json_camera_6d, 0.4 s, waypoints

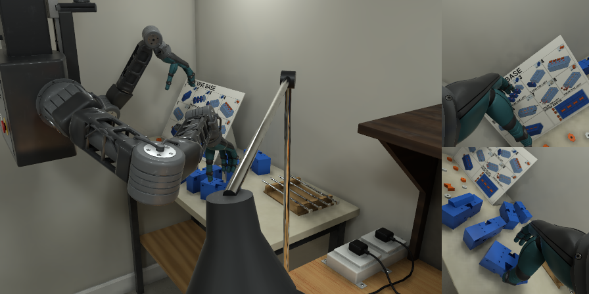R -8 79 1238, 0 94 34, 53 -29 80, 72, tips 15 3 124, 21 90 126, 4 90 125, -12 91 122. L -164 -250 1625, 0 94 34, -83 19 -52, 96, tips 15 12 123, 21 -106 124, 4 -106 125, -13 -107 122. Base. Camera 595, 0 -94 -34
{"right": {"position": [-0.008, 0.079, 1.238], "rotation": [-0.848, -0.176, 0.500, 0.530, -0.287, 0.798], "gripper": 0.072, "thumb": [0.015, 0.003, 0.124], "index": [0.021, 0.090, 0.126], "middle": [0.004, 0.090, 0.125], "ring": [-0.012, 0.091, 0.122]}, "left": {"position": [-0.164, -0.250, 1.625], "rotation": [0.556, 0.286, -0.781, -0.831, 0.191, -0.522], "gripper": 0.096, "thumb": [0.015, 0.012, 0.123], "index": [0.021, -0.106, 0.124], "middle": [0.004, -0.106, 0.125], "ring": [-0.013, -0.107, 0.122]}, "base": [0.000, 0.000, 0.000]}

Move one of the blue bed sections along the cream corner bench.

{"right": {"position": [-0.008, 0.118, 1.253], "rotation": [-0.851, -0.178, 0.495, 0.526, -0.291, 0.799], "gripper": 0.072, "thumb": [0.015, 0.004, 0.124], "index": [0.021, 0.090, 0.125], "middle": [0.004, 0.091, 0.125], "ring": [-0.012, 0.091, 0.122]}, "left": {"position": [-0.164, -0.250, 1.625], "rotation": [0.556, 0.286, -0.781, -0.831, 0.191, -0.522], "gripper": 0.096, "thumb": [0.015, 0.012, 0.123], "index": [0.021, -0.106, 0.124], "middle": [0.004, -0.106, 0.125], "ring": [-0.013, -0.107, 0.122]}, "base": [0.000, 0.000, 0.000]}
